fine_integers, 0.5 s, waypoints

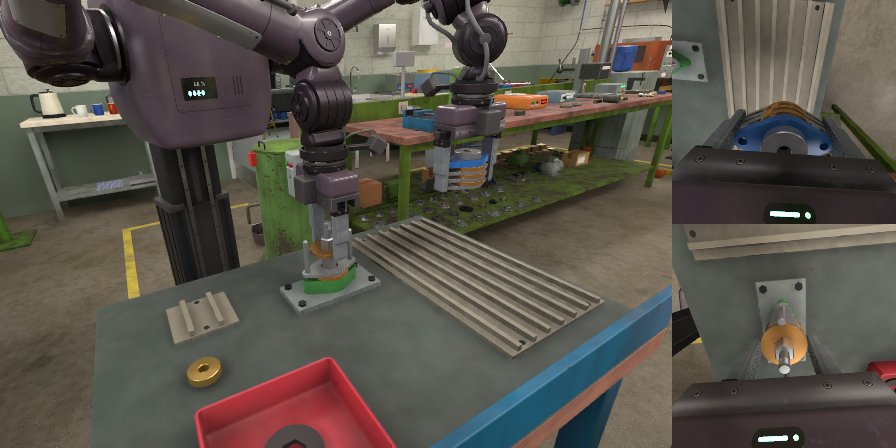R 451 -1 965, 0 0 -100, 98 -21 0, 58. L 548 225 1037, 0 0 -100, 22 97 0, 96. Base. Camera 844 -336 1219, -68 61 -40, 68 73 -4
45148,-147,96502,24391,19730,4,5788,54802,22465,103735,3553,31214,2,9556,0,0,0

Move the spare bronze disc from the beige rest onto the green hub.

45107,-91,93880,24393,19739,42,4843,54761,22491,104074,3550,31204,-1,8566,-12,-2,2
